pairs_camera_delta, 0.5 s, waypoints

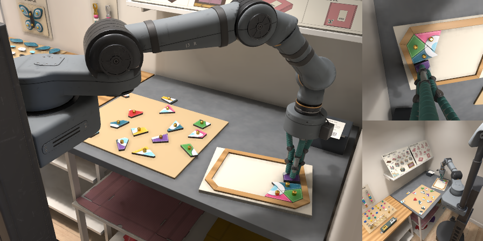R 317 144 996, -2 86 51, -96 13 -25, 11. Base. Camera 666, 1 -86 -50

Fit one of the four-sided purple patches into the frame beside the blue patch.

position x=+2 y=+6 z=+1 rotation rx=+0.0 ry=+0.4 rz=+0.2 grip=-10 | base forward=+0 left=+1 turn_left=+0.0
